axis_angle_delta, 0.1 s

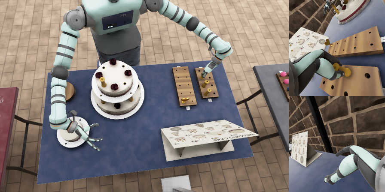R 703 -306 164, 4 86 -51, 100 -4 0, 81, tips 13 -1 104, 18 79 105, 3 128 86. L 560 437 82, 0 0 -100, -50 87 0, 12, tips 12 -24 105, 19 -49 106, 4 -50 105. Base. Camera 960 -204 1117, -35 19 -92, 37 93 5

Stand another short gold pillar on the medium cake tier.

right position: 0.0 0.0 0.0; thumb: 0.0 0.0 0.0; index: 0.0 -0.1 0.0; middle: 0.0 0.0 0.0
left position: -0.1 -0.7 2.8; gripper: 0.0; thumb: 0.2 -1.6 -0.5; index: -0.2 1.2 -0.5; middle: 0.0 0.5 -0.2
base: 0.0 0.0 0.0
